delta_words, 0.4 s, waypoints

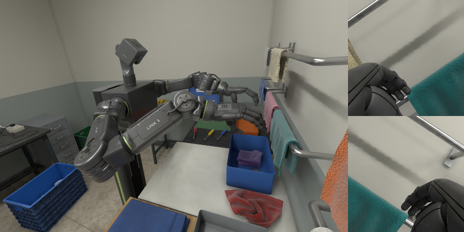R 201 229 428, 62 78 -3, 74 -60 -30, 44, tips 13 11 104, 18 67 105, 3 68 105, -11 68 102, -23 70 92. L 279 236 611, 44 82 -38, -77 56 31, 44, tips 13 -11 105, 18 -68 105, 3 -68 105, -11 -68 102, -23 -70 92. Base. Camera 1447, -4 38 93, 100 9 0

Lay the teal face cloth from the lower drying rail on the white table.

R right 53 up 17 near 9 tipright 1 close 1t500500500i500500500m500500500r500500500 L right 35 up 25 near 43 tipnear 2 cw 1 tipright 2 open 1t500500500i500500500m500500500r500500500l500500500 B500500500
